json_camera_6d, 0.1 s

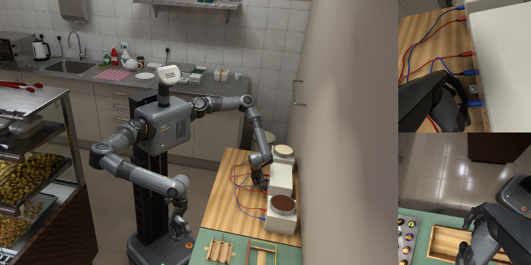R -60 430 1269, 47 84 -27, -58 53 62, 13, tips 17 26 108, 26 67 109, 6 44 75, -13 40 67. L 383 333 1907, 29 96 2, 10 -1 -99, 0, tips 17 -37 107, 25 -55 110, 6 -44 64, -14 -42 57. Base. Camera 1254, 3 -87 -49
{"right": {"position": [-0.060, 0.430, 1.269], "rotation": [-0.667, 0.138, -0.732, -0.578, 0.525, 0.625], "gripper": 0.013, "thumb": [0.017, 0.026, 0.108], "index": [0.026, 0.067, 0.109], "middle": [0.006, 0.044, 0.075], "ring": [-0.013, 0.040, 0.067]}, "left": {"position": [0.383, 0.333, 1.907], "rotation": [0.950, -0.296, 0.100, 0.102, -0.007, -0.995], "gripper": 0.000, "thumb": [0.017, -0.037, 0.107], "index": [0.025, -0.055, 0.110], "middle": [0.006, -0.044, 0.064], "ring": [-0.014, -0.042, 0.057]}, "base": [0.000, 0.000, 0.000]}

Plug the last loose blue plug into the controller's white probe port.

{"right": {"position": [-0.060, 0.430, 1.269], "rotation": [-0.667, 0.138, -0.732, -0.577, 0.525, 0.625], "gripper": 0.013, "thumb": [0.017, 0.026, 0.108], "index": [0.026, 0.066, 0.109], "middle": [0.006, 0.044, 0.075], "ring": [-0.013, 0.040, 0.066]}, "left": {"position": [0.383, 0.333, 1.906], "rotation": [0.950, -0.296, 0.099, 0.102, -0.005, -0.995], "gripper": 0.011, "thumb": [0.017, -0.026, 0.109], "index": [0.026, -0.067, 0.109], "middle": [0.006, -0.043, 0.074], "ring": [-0.014, -0.041, 0.063]}, "base": [0.000, 0.000, 0.000]}
